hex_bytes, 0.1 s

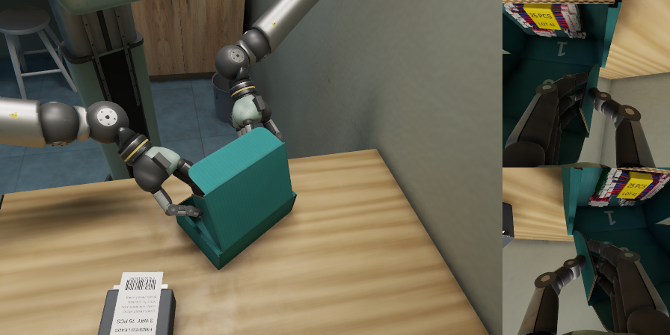R -57 568 352, 73 56 -39, 53 -10 84, 0, tips 0 -8 145, 23 10 147, 0 7 147, -23 4 147. L 88 568 492, 41 55 -73, 84 10 54, 0, tips 0 11 144, 23 -7 148, 0 -5 146, -23 -3 145. Base. Camera 1515, 7 77 63, 100 -9 0

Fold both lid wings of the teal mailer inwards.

82580F7F97F97C07D5FFF8008008008008008008008008008008008008217FB8087FE7A980AFFF800800800800800800800800800800800800800800800
